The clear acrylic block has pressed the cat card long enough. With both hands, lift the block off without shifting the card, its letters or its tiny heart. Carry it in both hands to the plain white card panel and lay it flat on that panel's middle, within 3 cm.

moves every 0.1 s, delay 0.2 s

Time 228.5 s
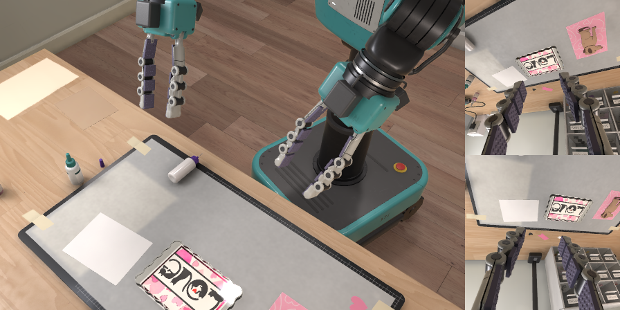C547 R469623391489588453578479441050e524522502 L524626357455588484561517422050e587507439

R496493439485493506500 L450488459496497515500
R497494450487494505500 L459490466496497512500
R498495463490495504500 L469492475497498510500
R499495478 L481494486
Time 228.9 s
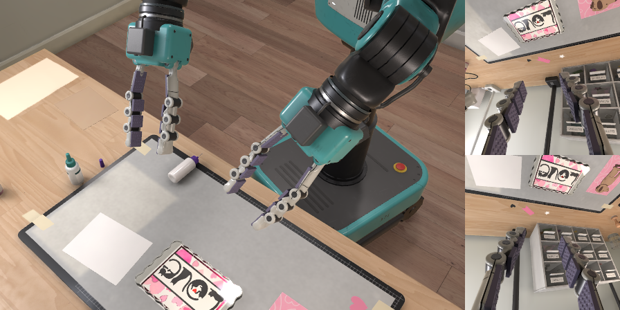C547 R468622369489578439584475452050e523534495 L506623342442578478560523423050e582515432

R500496489496499502500 L491495494498499504500
hold
hold
R500498502
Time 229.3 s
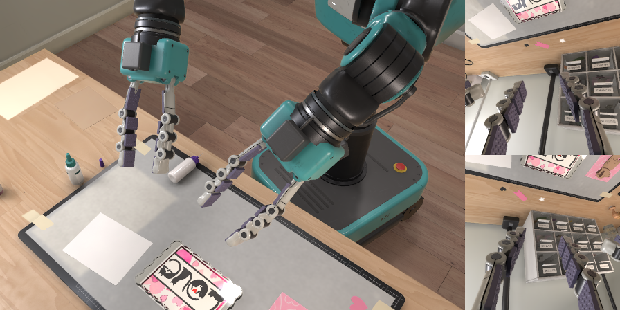C547 R468621358489572432587474458050e523541491 L498621334436572475559526424050e580520429

hold
hold
L500498501
R500497502 L500497502
R500496503 L500496503
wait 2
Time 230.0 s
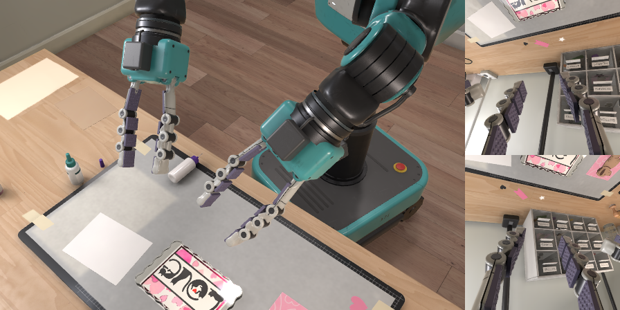C547 R468621358488572431587474458050e523541491 L497621334435572474559526424050e579520428

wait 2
L501498501
R501501502e499509498 L501501501e499507498
R501507502e499515498 L501506501e499512498
R501514502e499522498 L500513501e498519498
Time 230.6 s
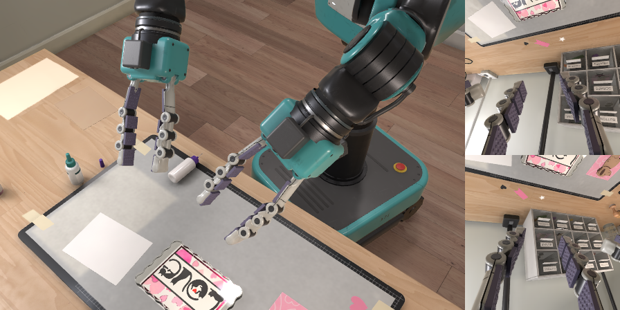C547 R468620358488572431587474458050e523541492 L497620335435572474559526424050e579520429

R500520501e498528498 L500520501e498525498
R500526501e498533498 L500526501e498530497
R500531501e498536497 L500531502e497533496
R500529502e498535497 L500529502e498533496
